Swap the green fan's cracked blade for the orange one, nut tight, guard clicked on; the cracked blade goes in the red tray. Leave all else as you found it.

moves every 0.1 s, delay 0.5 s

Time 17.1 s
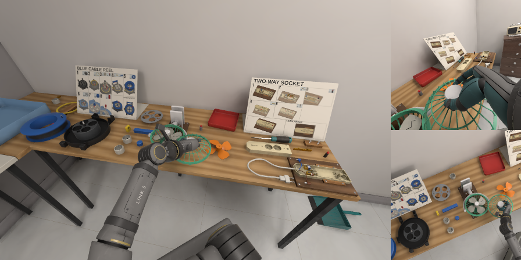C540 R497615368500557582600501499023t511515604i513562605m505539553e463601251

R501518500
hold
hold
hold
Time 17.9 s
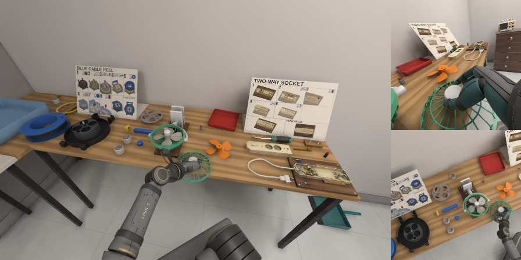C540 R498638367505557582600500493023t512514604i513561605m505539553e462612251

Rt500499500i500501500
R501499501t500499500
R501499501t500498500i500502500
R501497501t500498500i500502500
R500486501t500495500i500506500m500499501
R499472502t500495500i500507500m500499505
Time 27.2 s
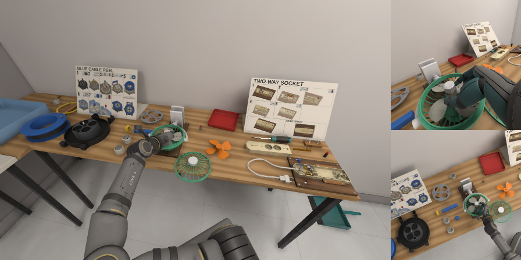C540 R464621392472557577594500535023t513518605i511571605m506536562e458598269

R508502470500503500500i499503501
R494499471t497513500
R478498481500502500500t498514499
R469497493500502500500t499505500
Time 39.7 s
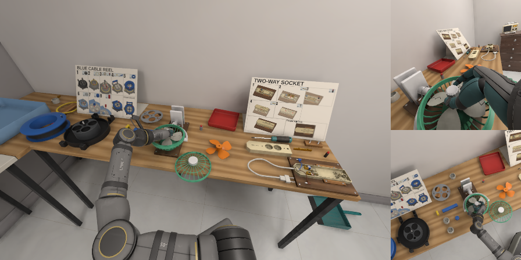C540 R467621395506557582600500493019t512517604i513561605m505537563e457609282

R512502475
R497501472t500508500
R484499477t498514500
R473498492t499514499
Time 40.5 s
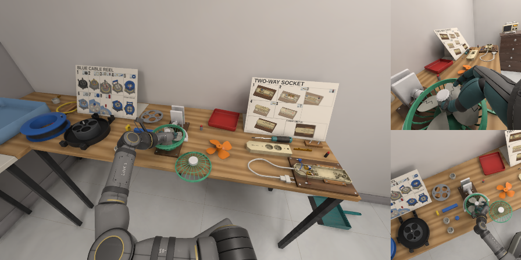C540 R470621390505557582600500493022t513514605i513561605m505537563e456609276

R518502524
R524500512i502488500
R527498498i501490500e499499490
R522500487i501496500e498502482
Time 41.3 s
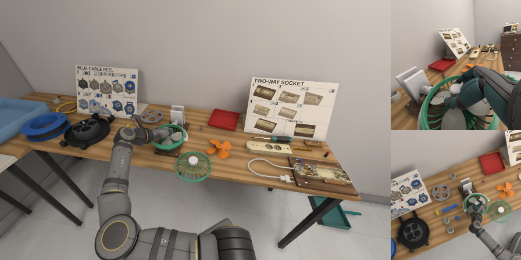C540 R469621398506557582600500493018t512517605i513560605m505536561e457608284

R475498504t500504499
R482499517t499500500
R492502526t500498500
R506502526
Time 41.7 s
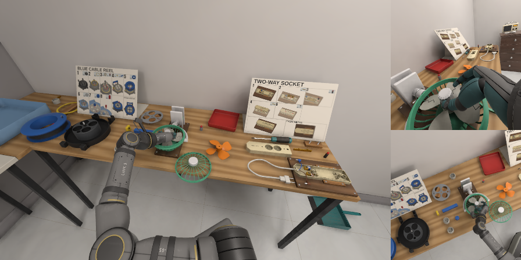C540 R470622391505557582600500493022t513515605i513561605m505537563e456610277

R516501522i501492500
R523499509i501489500
R526498497i500492500
R521501486i500498500
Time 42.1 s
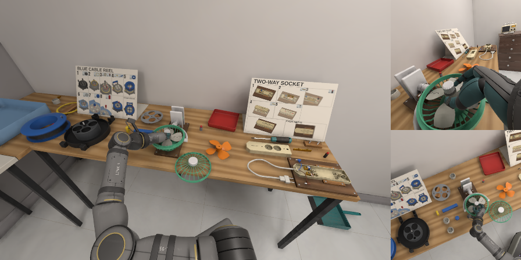C540 R464622394506557582600500492022t512518604i512568605m505537563e456610282

R510503477i500501500
R497502485t498504500i500502500
R489500499t496508500
R488498509t497510500
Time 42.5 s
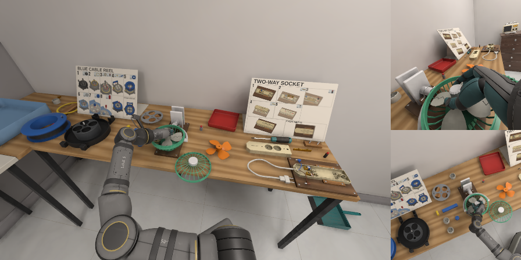C540 R469622398506557582600500493019t513517604i513560605m505536562e457609284

Rt499508499
hold
Rt501500500
Rt501497500
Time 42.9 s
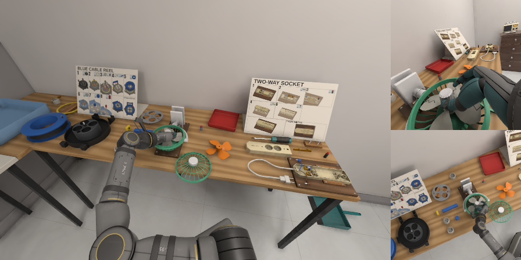C540 R470622393505557582600500493023t513513605i513561605m505537563e456610279

hold
Rt500498500
hold
hold
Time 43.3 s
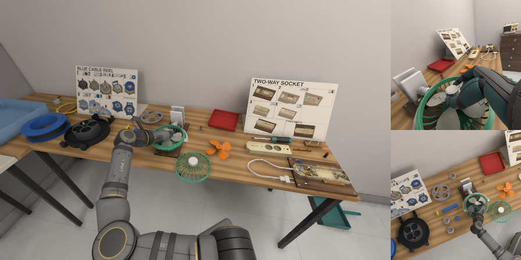C540 R467622395506557582600500493016t512520604i513561605m505537563e456609282

R500500500
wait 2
R500499502t500505500i500495500
R501497503
Ri500495500
Rt500499500i500499500
Rt501504499i501494498m500500499
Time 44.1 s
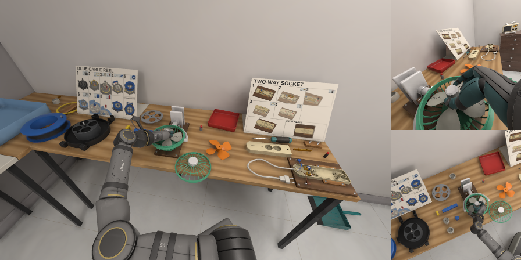C540 R467622395506557582600500493019t513517604i513561605m505537563e456609282

Rt501510498i501489497m500500497
Rt502514497i502486496
Rt501514497m500500497
Rm500500497
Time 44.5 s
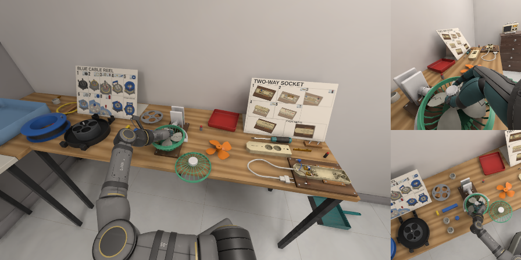C540 R467621395506557582600500493015t512520605i513559606m505537563e457609282

hold
Rm500500497
hold
R501500500499498500500
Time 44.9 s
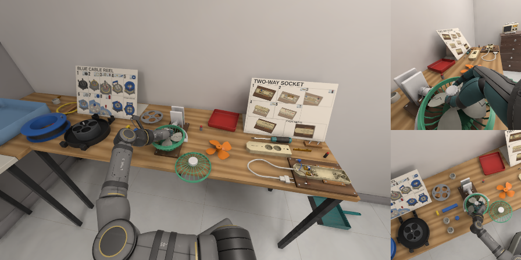C540 R467621396506557582600500493013t513521604i513557605m505537560e457609282

R502500500500492500500m500500498
R503499501500484500500
R503499501500478500500e501489475
R504499501500474500500t502513496m500501498
R504499501500473500500
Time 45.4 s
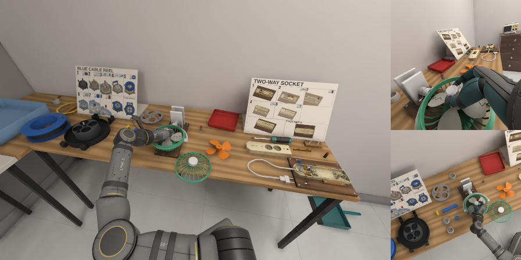C540 R467621396505557582600500493013t513521604i514557605m505537556e457609282

R504499501500474500500
R503497501500482500500
R502496501
R501496501500496500500
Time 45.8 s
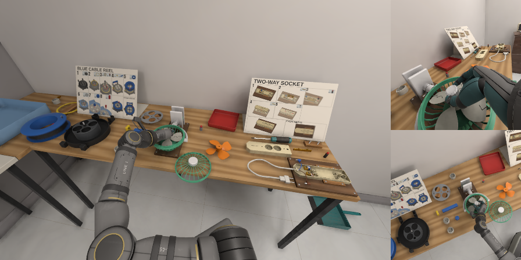C540 R467621396489557581599500513013t512521604i514557605m505537554e457606276

hold
hold
R501499500
hold
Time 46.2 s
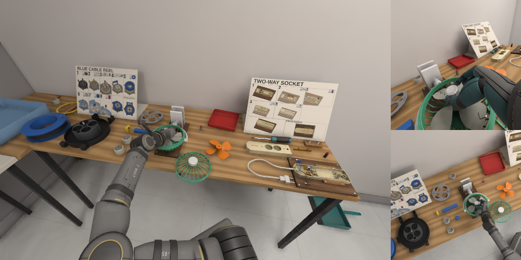C540 R467620396471557577594500535013t513521604i514557605m505538553e459596271

hold
R496486499
R489473497
R473467492
R456470487500501500500
R442480482
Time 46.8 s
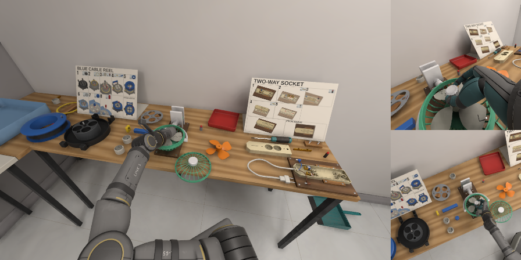C540 R467620396470557576593500536013t513521604i514557605m505538553e459595271

R435490480
R435505479500501500500
R438520480500501500500
R447537483500501500500
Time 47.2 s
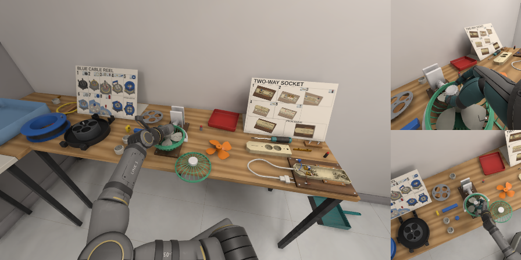C540 R463612394470557576593501536013t513521604i514557605m505538553e460595269

R458551487500501500500
R470562491500501500500
R480567494500501500500
R489565497
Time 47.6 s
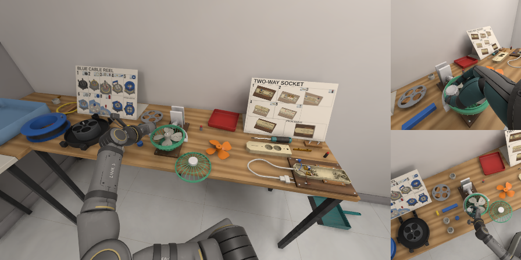C540 R443610388471557577594500535013t513521604i514557605m505538553e458601269

R494558499500501501500
R498545500
R500532500e501519501
R501518500
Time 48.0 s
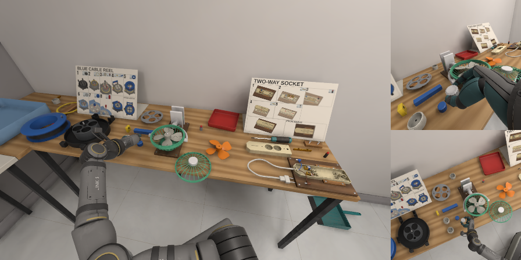C540 R430625384473557577594500534013t513521604i514557605m505538553e457612270

hold
hold
hold
hold
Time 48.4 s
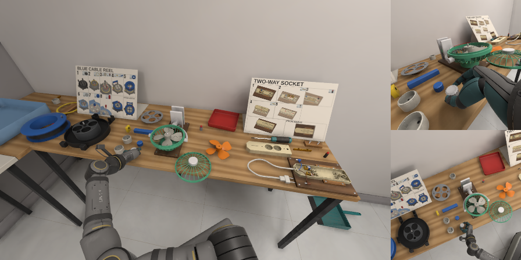C540 R427643383473557578595500533013t513521604i514557605m505538553e457620270

R500501501
hold
hold
hold
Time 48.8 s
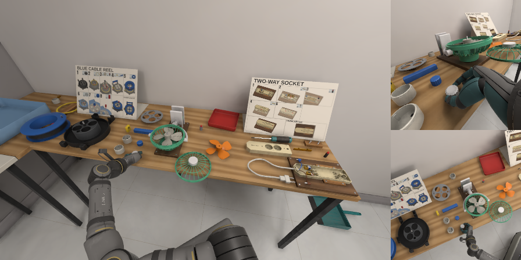C540 R427646383473557578595500533013t513522604i514557605m505538553e457621270

Rt501510498i501490498
Rt500503499i500497499
R501499501t500499500i500501500
Rt500499500i500501500
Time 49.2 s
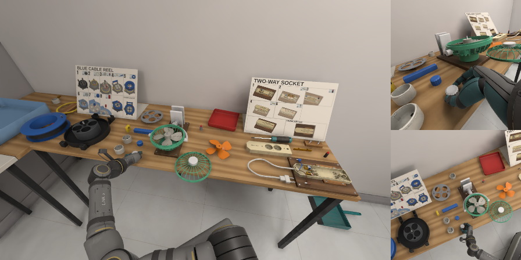C540 R427646383473557578595500533013t514522604i514557605m505538553e457621270

Rt500498500i500502500
R501497500t500498500i500502500
R501486500t499494500i500506500m500500501
R501473500499501500500t499492500i500507500m500499504
R504455501498501499500m500500505
R508443503497502499500i499504500m500500505
R518437506496503499500m500500505
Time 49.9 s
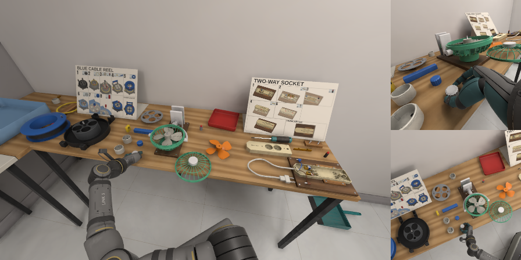C540 R427646383473557578595500533017t514519604i513560605m505538553e457621270

R528438509496504499500m500499504
R541448512496504499500m500499503
R552461515496504499500e503474504
R561477517496503499500
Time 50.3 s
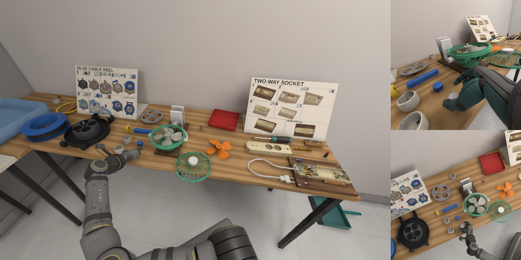C540 R428635383474558577595500532027t513512604i513566605m505537558e457615270

R566489519496503499500
R568501519496503499500
R565510519497503499500
R551520515497503499500
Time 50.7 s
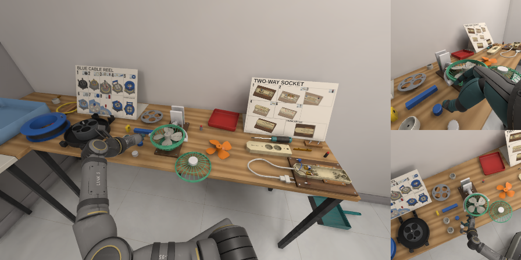C540 R439618386478562575596501528028t513511604i512568605m505536562e457603272

R534525510
R517522505
R508513502
hold
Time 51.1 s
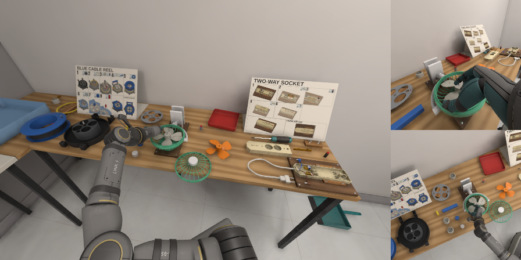C540 R459616392480565573597501525028t513511604i512568605m505536562e458598273

hold
hold
hold
R500504503t500505500i500495500
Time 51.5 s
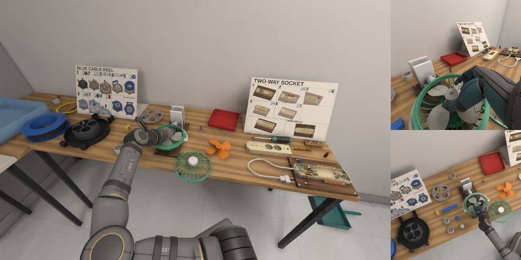C540 R468623394482567572597501524028t513511604i512568605m505536562e458598274

R499508506
Ri500495500
R500505504t500504500i500495500
Rt500504500i500495500
Ri500495500
Rt500503500i500495500
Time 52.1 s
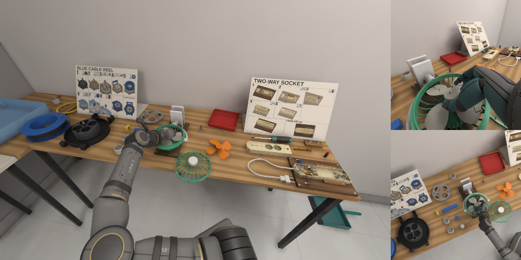C540 R468624394482567572597501523025t513513604i512566605m505536562e458599275

Rt500503500i500494500
Rt500504500i500499499
Rt500502500i501495499
Rt500507499i501490498m500500499
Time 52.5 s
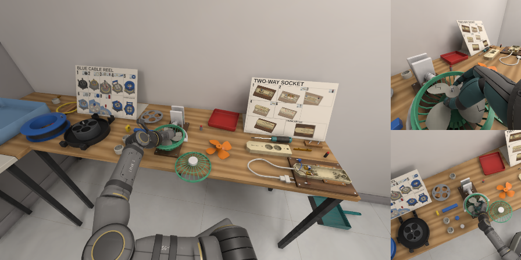C540 R467625396482567572597501523018t513518604i513560605m505536562e458599276

Rt500508498i501488497m500500497
Rt500505499i501493498
Rm500500497
Ri501494499m500500497
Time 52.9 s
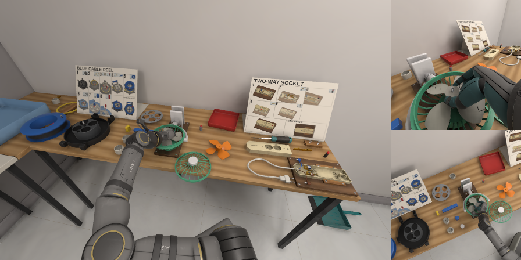C540 R467625395482567572597500523015t513519605i513559605m505536562e458599276

hold
R500498501
R500490501m500500498
R500481501
R501471500
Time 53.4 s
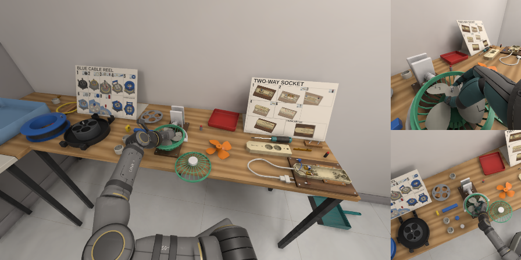C540 R467626396482567572597501523015t513520604i513558605m505536558e458599276

R503466502t501505499i500492498m500501499
R515465511t501504499i500493498
R529468521
R545476532t501505499i501494499
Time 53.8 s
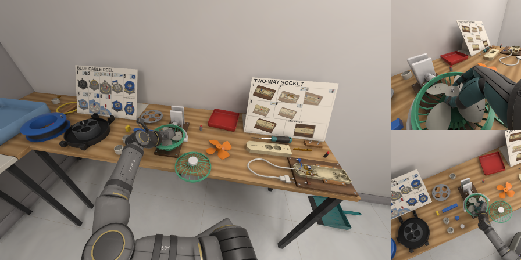C540 R467623396482567572597501523015t512520604i513558606m505536556e458598276

R554484539t501506499i501495499
R559491543
R561495544t501507499i501494499
R562496544t501508498i501493498m500500499e520486547
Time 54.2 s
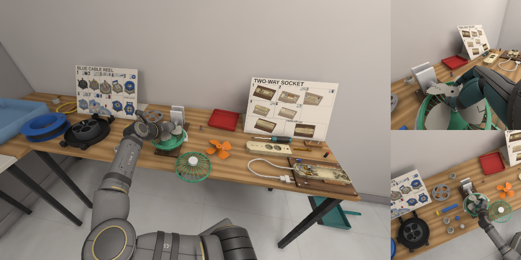C540 R471613398482567572597501523016t513519604i512557605m505537555e460593279

R562498544t500510498i501491498e523488548
R562499544t500511498i501490498
R562499544t501512497i502488497m500500499
R562500543t501513497i502487496
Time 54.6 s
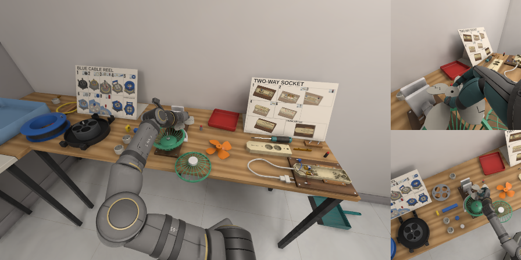C540 R488609410482567572597501523016t513519604i513557605m505537555e464586291

R562502543
R561505543
R560510543
R559517542
